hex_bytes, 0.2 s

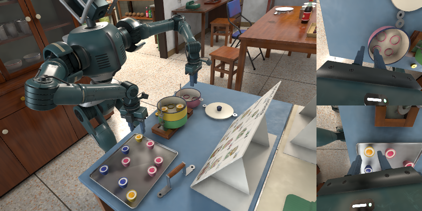R -159 596 678, 0 100 0, 92 0 -39, 47. L 143 577 1022, -1 100 0, -60 -1 -80, 27. Base. Camera 667, -6 57 82, 99 11 0

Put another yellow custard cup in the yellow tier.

7EC80681A80280C7E792F800800800800800800C07800800800
